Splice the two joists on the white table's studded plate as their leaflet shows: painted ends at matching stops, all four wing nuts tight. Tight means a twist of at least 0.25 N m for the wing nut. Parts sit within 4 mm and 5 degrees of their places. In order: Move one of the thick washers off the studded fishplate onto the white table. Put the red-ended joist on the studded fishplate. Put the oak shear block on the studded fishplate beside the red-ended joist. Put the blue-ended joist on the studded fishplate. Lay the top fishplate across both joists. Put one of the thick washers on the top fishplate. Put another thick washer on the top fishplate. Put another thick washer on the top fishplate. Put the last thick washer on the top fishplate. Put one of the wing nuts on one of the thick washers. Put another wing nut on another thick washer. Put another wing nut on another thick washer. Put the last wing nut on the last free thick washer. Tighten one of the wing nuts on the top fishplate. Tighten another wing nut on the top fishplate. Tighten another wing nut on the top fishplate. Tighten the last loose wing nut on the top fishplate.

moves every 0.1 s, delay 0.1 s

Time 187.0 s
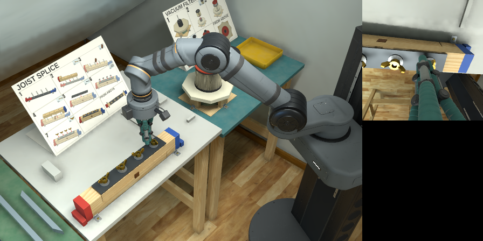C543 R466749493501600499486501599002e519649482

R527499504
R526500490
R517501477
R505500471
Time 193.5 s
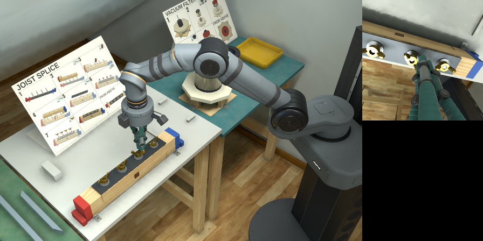C543 R464748480499600500469500595002e518650472

R490500474
R478501482
R471501496
R475501513
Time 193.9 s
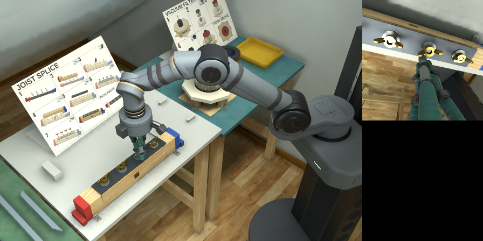C543 R459748471502600501469500595002e513657469

R484500524
R498500530
R512501528
R523500515
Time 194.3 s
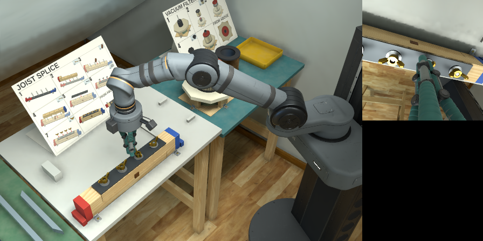C543 R454749480500600500469500595002e512657476

R528499501
R525500486e514488484
R514500475
R499500471
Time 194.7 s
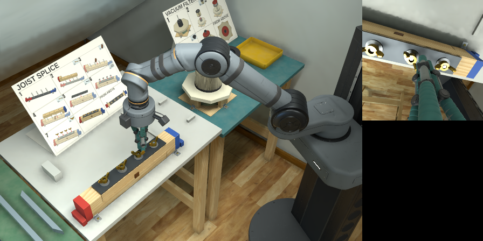C543 R464749479499600500469500595002e518651471

R485500476
R475501487
R472501502
R479500516
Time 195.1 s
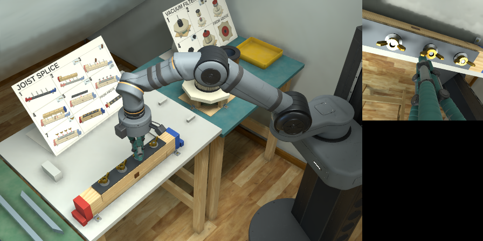C543 R457749471500600500469500595002e512658469

R489501525
R502500530
R516500526
R525500511
